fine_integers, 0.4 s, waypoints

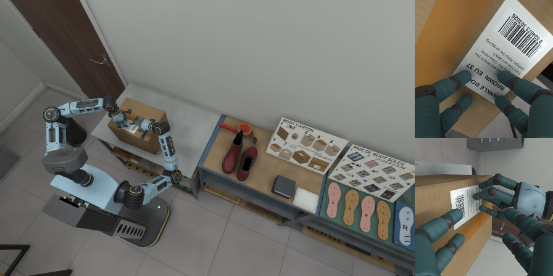R 470 -4 311, 3 90 -43, 0 43 90, 50, tips 19 -33 131, 19 33 131, -19 33 131, -19 -34 132. L 471 123 250, 0 0 -100, -83 -56 0, 31, tips 18 24 131, 19 -23 131, -19 -24 131, -19 22 131. Base. Camera 1 -668 1482, 42 17 -89, 37 -93 0
46990,-377,31058,283,26430,16588,4984,1850,-3313,13123,1857,3291,13103,-1857,3266,13109,-1857,-3394,13156,47067,12263,24959,27737,-14648,9,3084,1849,2398,13091,1857,-2306,13085,-1857,-2354,13115,-1857,2250,13090,0,0,0

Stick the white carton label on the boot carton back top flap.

47125,-7341,33648,198,27590,14635,5006,1851,-3334,13137,1857,3329,13107,-1857,3322,13137,-1857,-3385,13141,47215,12156,26412,27744,-14669,27,3066,1850,2299,13091,1857,-2334,13113,-1857,-2252,13116,-1857,2742,13293,-2,-1,0
